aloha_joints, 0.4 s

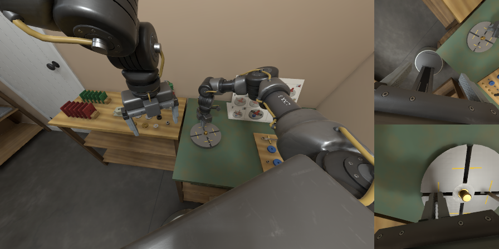R joints 84 35 -110 74 -66 1 39, 580 -345 42, 1 0 -100, -100 -3 -1, 7. L joints 139 -5 -107 106 -53 40 -153, 384 -45 389, 0 0 -100, 0 -100 0, 110. Torso joints 781. Base. Camera 121 -31 674, 60 -26 -76, -40 -92 0
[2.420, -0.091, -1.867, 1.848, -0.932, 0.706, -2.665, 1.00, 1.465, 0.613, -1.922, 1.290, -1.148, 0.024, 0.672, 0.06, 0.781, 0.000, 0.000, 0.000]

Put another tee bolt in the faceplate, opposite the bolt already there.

[2.420, -0.091, -1.868, 1.847, -0.932, 0.706, -2.666, 1.00, 1.462, 0.622, -1.918, 1.308, -1.151, 0.024, 0.678, 0.20, 0.781, 0.000, 0.000, 0.000]
